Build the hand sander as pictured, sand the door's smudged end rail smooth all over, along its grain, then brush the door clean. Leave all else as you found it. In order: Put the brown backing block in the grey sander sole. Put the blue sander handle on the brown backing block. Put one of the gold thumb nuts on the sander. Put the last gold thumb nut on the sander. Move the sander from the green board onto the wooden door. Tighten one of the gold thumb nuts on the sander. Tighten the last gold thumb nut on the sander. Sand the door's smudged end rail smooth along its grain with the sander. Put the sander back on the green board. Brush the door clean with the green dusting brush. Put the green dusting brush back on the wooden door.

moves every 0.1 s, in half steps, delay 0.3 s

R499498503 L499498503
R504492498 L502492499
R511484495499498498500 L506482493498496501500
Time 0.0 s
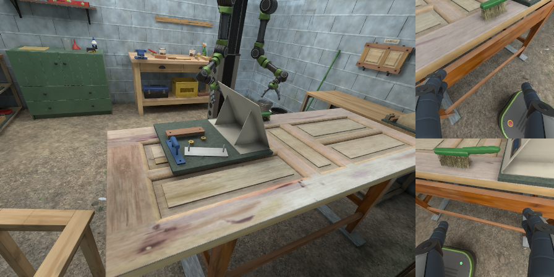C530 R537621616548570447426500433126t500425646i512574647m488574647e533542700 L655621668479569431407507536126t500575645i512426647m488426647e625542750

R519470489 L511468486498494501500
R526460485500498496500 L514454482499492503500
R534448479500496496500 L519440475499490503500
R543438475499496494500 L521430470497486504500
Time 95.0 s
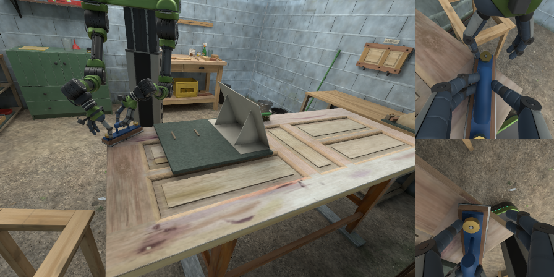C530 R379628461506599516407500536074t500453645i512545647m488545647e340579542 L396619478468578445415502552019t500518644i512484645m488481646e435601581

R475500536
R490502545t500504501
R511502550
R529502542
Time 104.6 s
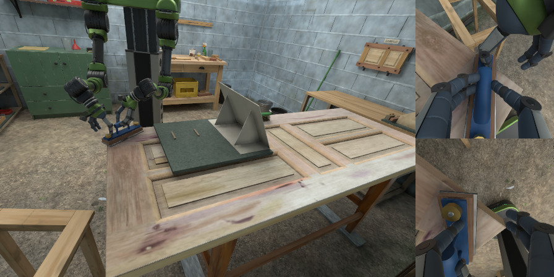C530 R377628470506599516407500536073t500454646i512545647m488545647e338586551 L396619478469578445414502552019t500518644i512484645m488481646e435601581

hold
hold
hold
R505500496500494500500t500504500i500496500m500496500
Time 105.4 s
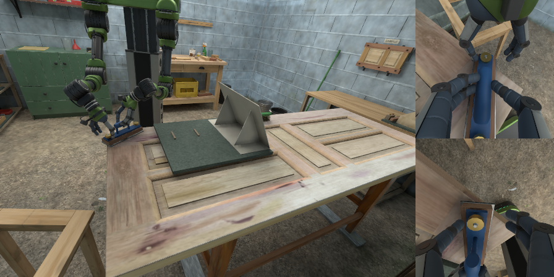C530 R382628462506599516406500534070t500456646i512543647m488543647e341579542 L396619478469578445414502552019t500518644i512483645m488481646e435601582

R515498490500480500500t500508499i500493499m500493499
R512498492500480500500t500503500i500497500m500497500
R507500497500480500500t500506499i500495499m500495499
R502498499500480500500t500515495i500488497m500488497
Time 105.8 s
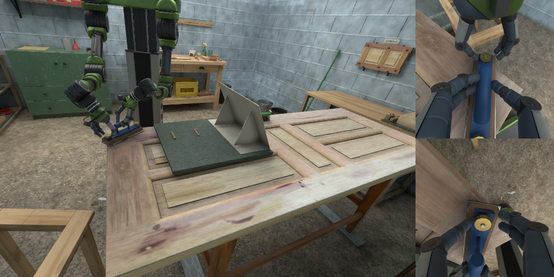C530 R385628460504598517403500522044t500469646i512530647m488530647e343574538 L396619478468578445414502552019t500518644i512484645m488481646e435601582

R501500502500480500500t500506500i500493500m500493500
R500498500500482500500t500501500i500499500m500499500
R500500500500484500500t500505499i500496499m500495499
R500500500500494500500t500517492i500487495m500486495
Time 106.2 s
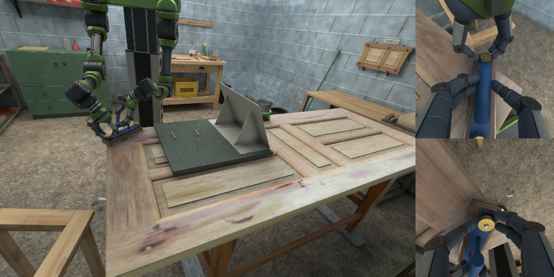C530 R386628459502598517401500510026t500480643i512522645m488523645e345570535 L396619478468578445414502552019t500518644i512484645m488481646e435601582

R500500500500510500500t500527487i500478492m500477492
R498500501500542500500t500523489i500482494
R496500500500572500500i500489497m500476491
R495506503500592500500t500516494m500474490
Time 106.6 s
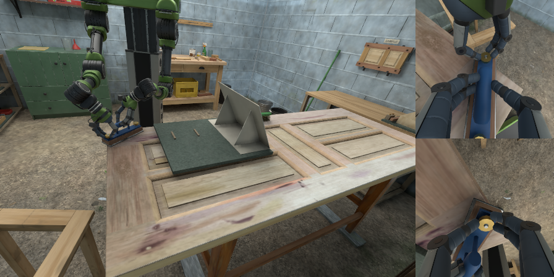C530 R386628459501599517400500503017t500484642i512515643m488521645e346568533 L396619478468577445414502552019t500518644i512484645m488481646e435601582

R497506504499594498500t500516493m500480493
R499506503499572498500t500517493i500492497
R502506504499544498500t500515493i500493497m500481493
R504508503502516499500t500508497i500498499m500486496
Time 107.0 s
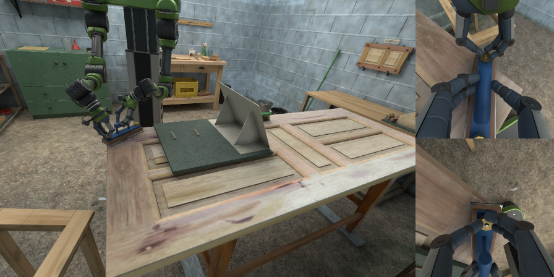C530 R386627458507599515410500543007t500489641i512508642m488519645e344575539 L396619478469578445414502552019t500518644i512483645m488480646e435601582

R505508502500500500500t500495501i500508502m500497499
R505508502500490500500t500485504i500516504m500504501
R506508504500488500500t500483504i500518504m500506501
R504508503500490500500t500483504i500517503
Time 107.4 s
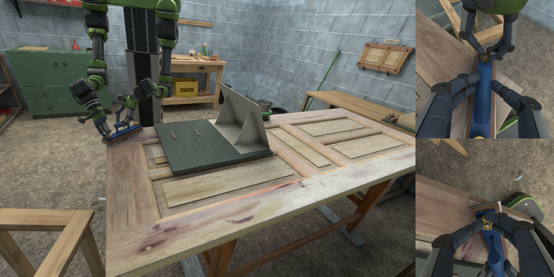C530 R385627458511599513423500564007t500490641i512508643m488520645e342581545 L396619478469578445414502552018t500518644i512483645m488480646e435601581

Rt500493501i500509501m500505501
Rt500499500i500502500m500503501
Ri500498500m500501501
Rm500499500
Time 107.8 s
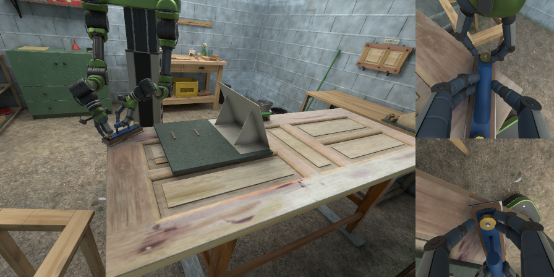C530 R386628459510599514419500559036t500473645i512526647m488525646e343580544 L396619478468577445414502552018t500518644i512484645m488481646e435601581

R500500500500496500500
R502500504500468500500
R501500506500438500500m500499500
R502500508502416499500
R502498508502412499500t500503500i500496500m500496500
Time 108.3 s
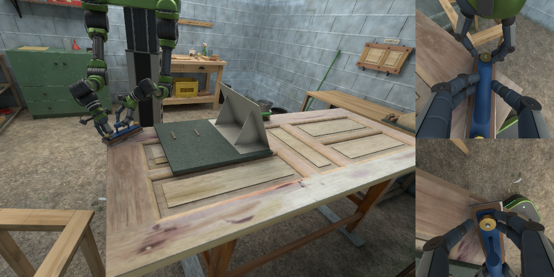C530 R386628459510599514418500557035t500473645i512525647m488526647e343580544 L396619478468578445414502552018t500518644i512483645m488481646e435601582

R503498505500432500500t500509500i500495500m500495500
R502498504499460498500t500504500i500495500m500495500
R501500502500488500500t500504500i500495500m500495500
R500500500500508500500t500499500i500495500m500495500
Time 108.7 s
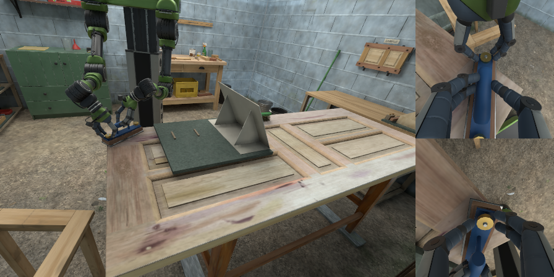C530 R386628460502599517401500514032t500475645i512524647m488524647e344573537 L396619478469578445414502552018t500518644i512484645m488481646e435601582

R498500501500540500500t500505499i500497499m500496499
R498500501500570500500t500516494i500490496m500489496
R498500501500592500500t500520492i500487495m500485494
R498500501500596500500t500519492
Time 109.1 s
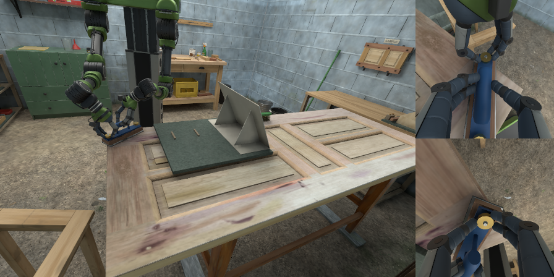C530 R386628460501599517400500506023t500479645i512518647m488520647e345570535 L396619478468578445414502552018t500518644i512483645m488481646e435601582

R498498501499574498500t500520491i500485494m500484494
R498498501499544498500t500516494i500488496m500487496
R498498501499514498500t500505499i500496499m500496499
R500498500500498500500t500499500i500501500m500501500
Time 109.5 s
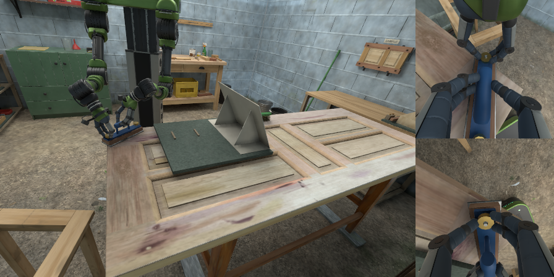C530 R386628460509599515416500555019t500482644i512517646m488518646e343579543 L396619478468578445414502552018t500518644i512483645m488481646e435601582

R500498500500488500500t500498500i500502500m500502500
R500500500500486500500t500497500i500503500m500503500
R500500500t500496500i500504500m500504500
hold
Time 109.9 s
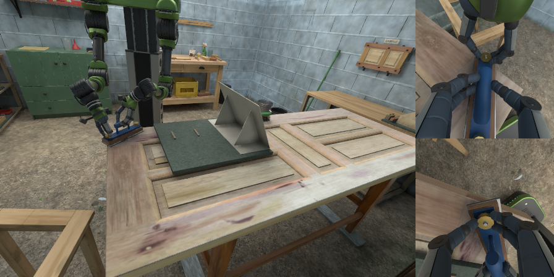C530 R386628460511598513422500563022t500480645i512518646m488519646e342582547 L396619478469578445414502552018t500518644i512483645m488480646e435601582

Rt500498500i500503500m500503500
Rt500499500i500503500
Rt500499500
R500500500500494500500t500498500m500501500
R501500502500464500500
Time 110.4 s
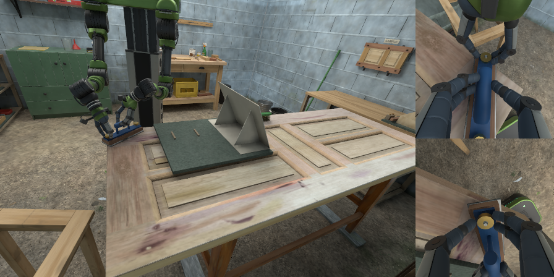C530 R386628460511598514419501559030t500476645i512523646m488524647e342581546 L396619478469578445414502552018t500518644i512483645m488480646e435601582

R503500501500436500500t500503501i500497501m500496500
R502498499500436500500i500496501m500495500
R502500499500458500500t500504500
R502500499500484500500t500505500i500500499m500495500
R501500502500506500500t500502500i500496499m500499500
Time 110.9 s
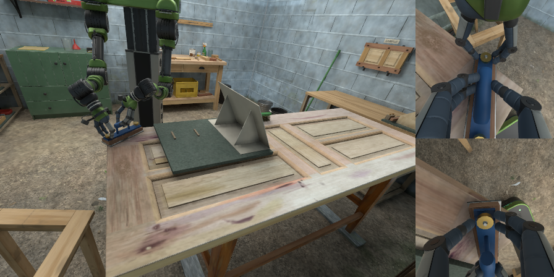C530 R386628460508599515410500544032t500475645i512524646m488524647e343579543 L396619478469577445414502552018t500518644i512483645m488480646e435601581

R500500500500538500500t500509497i500490497m500495498
R498500501500562500500t500518492i500481494m500487495
R498500501500558500500t500528486i500475491m500479491
R501500502499538498500t500520491i500482494m500484494
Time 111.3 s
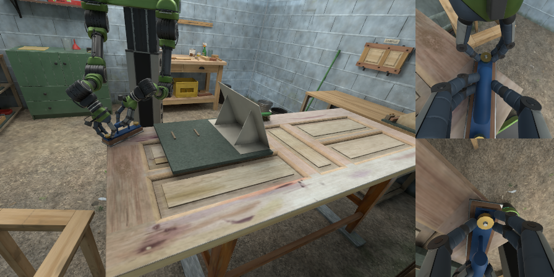C530 R386628460505599516404500528027t500478646i512525647m488520647e344575539 L396619478469578445414502552018t500518644i512483645m488480646e435601582

R501498502499514498500t500506498i500500501m500495498
R501498502500498500500t500497501i500508502m500501500
R501498502500490500500t500496501i500509501m500502500
R501500502500488500500t500495501i500509501m500503500
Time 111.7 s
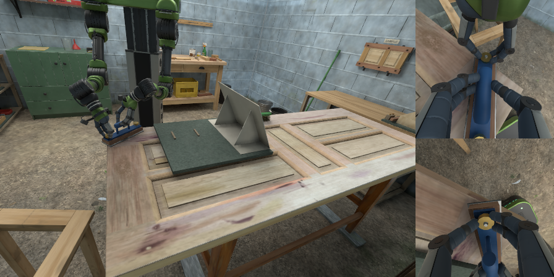C530 R386628460509599514417500556019t500482644i512516645m488519646e343581545 L396619478469578445414502552018t500518644i512483645m488480646e435601582

R500500500500490500500m500503500
Rt500496500i500502500m500503500
hold
Ri500499500m500502500
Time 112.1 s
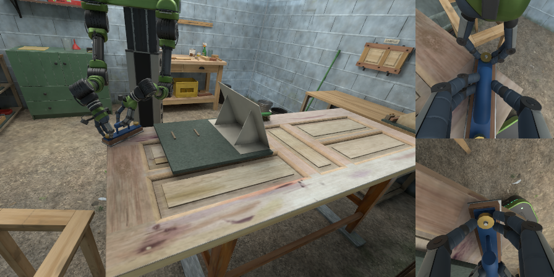C530 R386628460509599514415500553028t500478645i512524647m488521646e343580545 L396619478469578445414502552018t500518644i512483645m488480646e435601582

hold
R500500500500496500500i500499500
R500500500500474500500
R500500500500448500500
R500498500500428500500
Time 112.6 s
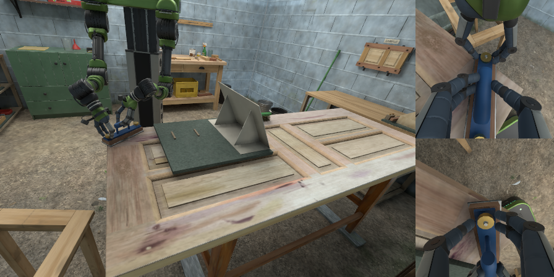C530 R386628460509599515414500551034t500474645i512526647m488525646e343580544 L396619478469578445414502552018t500518644i512483645m488480646e435601582

R503498501500424500500t500503500i500495500m500496500
R503498501502442499500t500504500
R501498502502464499500t500504500i500495500m500496500
R498500501500488500500t500504500i500494500m500496500
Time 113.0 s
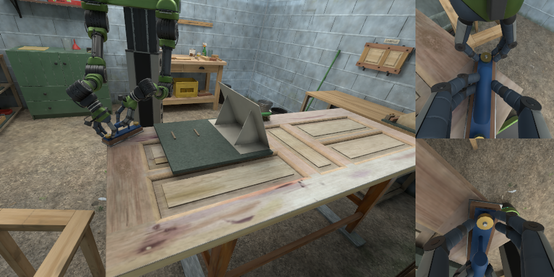C530 R386628460504599516403500523034t500474645i512525647m488525646e344575539 L396619478469578445414502552018t500518644i512483645m488480646e435601582

R498500501500508500500t500504500i500495500m500496500
R498500501500542500500t500504500m500496500
R498500501500572500500t500504498i500496498m500497499
R496500502500592500500t500515494i500488495m500489496
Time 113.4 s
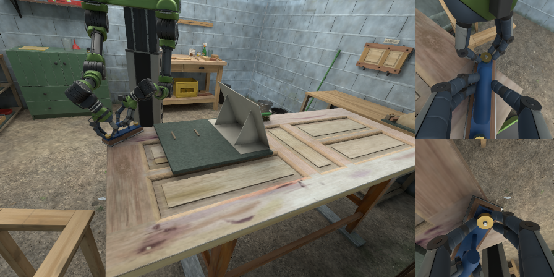C530 R386628460500599517400500503024t500478645i512519647m488520646e345569534 L396619478469578445414502552018t500518644i512483645m488480646e435601582

R496500502499594498500t500524489i500482492m500483493
R498500501499572498500t500522490
R500498500499544498500t500517493i500488496m500489496
R500498500500516500500t500505498i500496499m500496499
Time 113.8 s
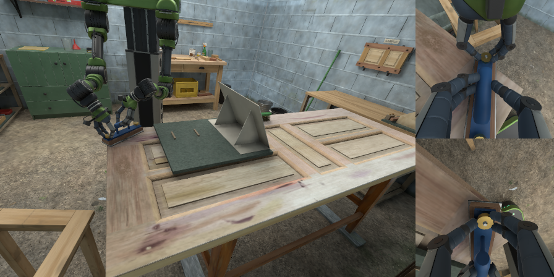C530 R386628460507598516409499542020t500480645i512516646m488518646e343577541 L396619478469578445414502552018t500518644i512483645m488480646e435601582

R500498500500498500500t500498500i500501500m500501500
R500498500500490500500t500497500i500502500m500502500
R500500500500488500500t500496500i500503500m500503500
R500500500t500496500i500504500m500504500
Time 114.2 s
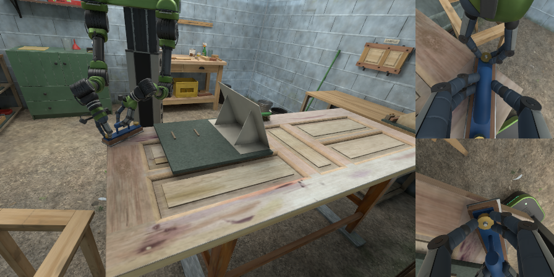C530 R386628460511598513423500564020t500480644i512517646m488518646e342582547 L396619478469578445414502552018t500518644i512483645m488480646e435601582

R500500500500494500500t500498500
hold
Ri500503500m500502500
Rt500499500i500503500
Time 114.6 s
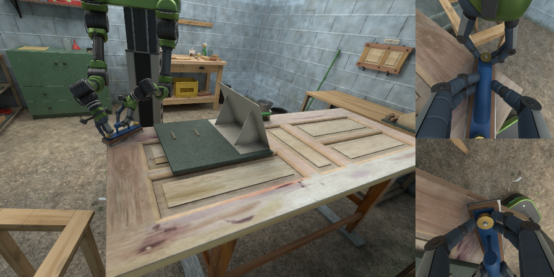C530 R386628460510598514419500559028t500476645i512520646m488522646e342581545 L396619478469578445414502552018t500518644i512483645m488480646e435601582

R500500500500494500500t500499500m500502500
R503500501500464500500t500499501
R503500501500436500500t500502501i500496501m500497501
R503498501500436500500t500508501
R503498501500458500500t500505500i500495500m500496500
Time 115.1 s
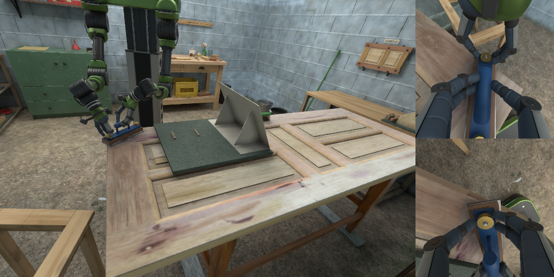C530 R386628460510598514418500557032t500475645i512524646m488524646e342581545 L396619478469578445414502552018t500518644i512483645m488480646e435601582

R503500501500484500500t500505500i500499499m500494500
R501502502500506500500t500502499i500498499m500498499
R498500501500538500500t500507497i500495498m500495498
R498500501500562500500t500515494i500488496m500489496
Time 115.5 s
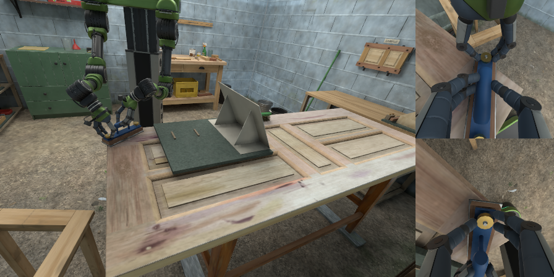C530 R386628460505599516404500528026t500479646i512522647m488522647e344575539 L396619478469578445414502552018t500518644i512483645m488480646e435601582

R498500501499558498500t500521491i500483494m500483494
R498498501499538498500t500516494i500488497m500487496
R498498501500514500500t500504498i500497499m500497499
R500498500500498500500t500498500i500502500m500503500
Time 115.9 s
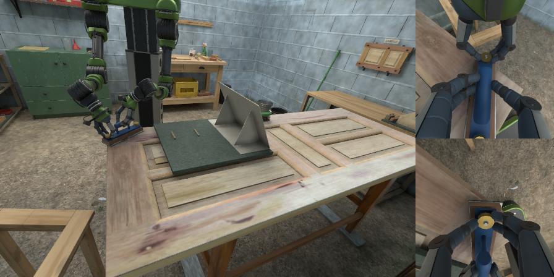C530 R386628460507599516410500543021t500481645i512518646m488520646e343578542 L396619478469578445414502552018t500518644i512483645m488480646e435601582

R500500500500490500500t500497500i500504500m500504500
R500500500500488500500t500496500i500505500m500505500
R500500500500490500500t500496500i500504500m500504500
Ri500503500
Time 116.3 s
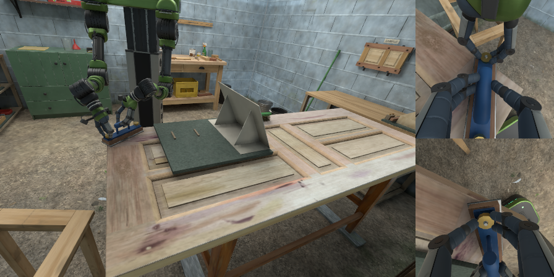C530 R386628460510599514417500556021t500481645i512518646m488519646e343581545 L396619478469578445414502552018t500518644i512483645m488480646e435601582

Rt500497501i500502501
Ri500502501
hold
Rt500499500 L500518504
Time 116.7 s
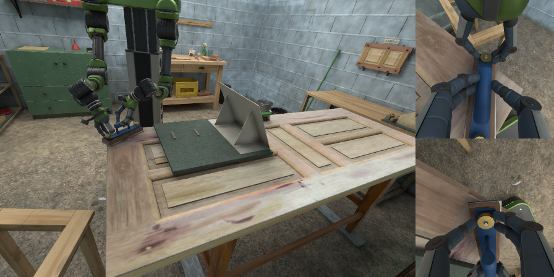C530 R386628460509599515414500551030t500476645i512523646m488524646e343580544 L396619478469578445414502552018t500518644i512483645m488480646e435601582

L501506506
L498496505t500480491i500515494m500518494
L498494505t500493497i500505498m500506498
L498492505t500501500i500499500m500499500
Lt500502500i500498500m500498500
L500490504t500503500i500497500m500498500
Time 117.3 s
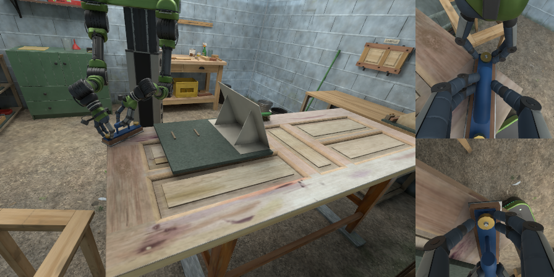C530 R386628460509598515414500550033t500474645i512524647m488525646e343580544 L396619478469578446414501552019t500518644i512484645m488480646e435601581

L502480508t500504500i500495500m500497499
L506466513t500510501i500489501m500492500
L509450518t500510501i500489501
L510440522496502497500t500506501i500494501m500497500
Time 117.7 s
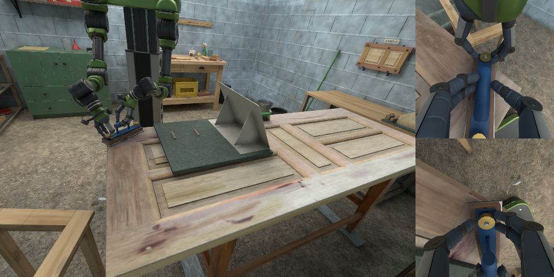C530 R386628460509599515414500550033t500474645i512524647m488525646e343580544 L396618478469579447414501552023t500520644i512482645m488477647e435601581

L510442517481514489500t500511501i500490500m500492500
L510454511466524481500t500517501i500483500m500485500
L508470503453536471500m500485500
L505480496445542464500i500489500
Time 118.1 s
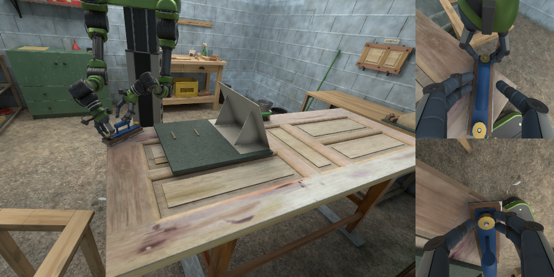C530 R386628460509598515414500550033t500474645i512524647m488525646e343580544 L397610481469579447415501552041t500529645i512472646m488470647e435601581

L505484491443548459500
L505484491444550456500
L507484492445550455500
L508484494447550454500
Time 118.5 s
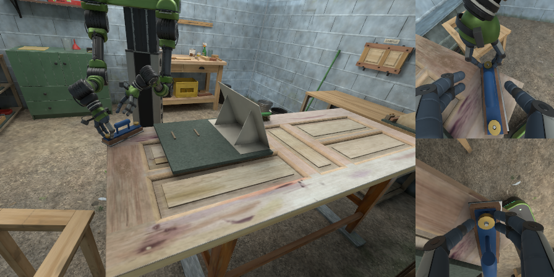C530 R386628460509599515414500550033t500474645i512524647m488525646e343580544 L399604481469569434427528563071t500545646i512457646m488457647e435602583

L509484496449552453500
L508484498453554452500
L510488502458554449500
L509492505461554446500
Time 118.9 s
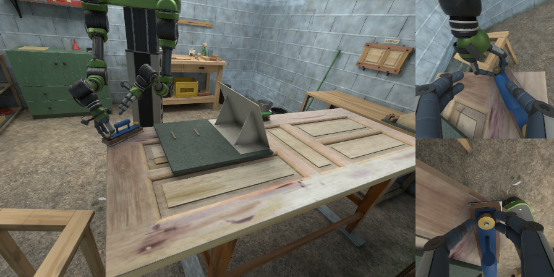C530 R386628460509599515414500550033t500474645i512524647m488525646e343580544 L400601479464554424460565565073t500546646i512455646m488455647e435602585

L511496508464556444500
R499496503 L510500511467558445500
R499484503 L511502515473558442500
R499470503 L513506518476558440500
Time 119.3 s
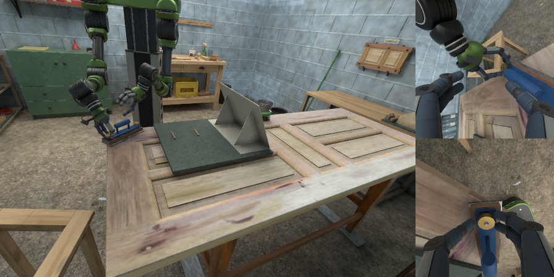C530 R386628460509599515414500550033t500474645i512524647m488525646e343580544 L402599479454546424502586550073t500546646i512455646m488455647e435602586

R499452503 L515508522480558439500
R497440504502500499500t500495500i500505500m500505500 L517512523484558439500
R490432511511500495500t500491500i500510500m500509500 L519514526489560439500
R481434520521500488500i500509500 L521514530493560439500
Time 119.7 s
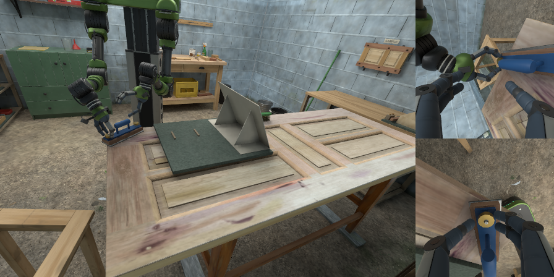C530 R386626460509599515414500550033t500474645i512524647m488525646e343580544 L404599481445551434546585526073t500546646i512455646m488455647e434602586

R472444529531500481500 L523514534497560437500
R465458534538502478500 L525512535499560438500
R464468535540502477500 L526510536503560437500
R469474532536500478500 L527508538506560437500
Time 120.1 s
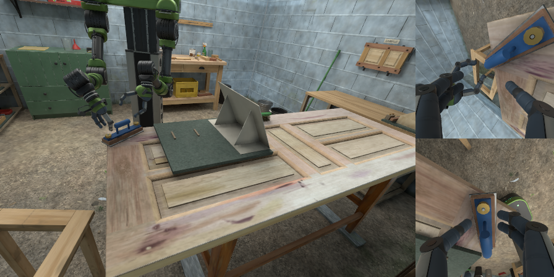C530 R385615462512597520414500550047t500467645i512532647m488531646e342578542 L407602485445566449578562497073t500546646i512455646m488455647e434602585

R475480527529500482500 L530504539508558437500
R482486522523500487500 L530500541511558439500
R487490515514500491500 L529496537513554443500
L524494533512546450500
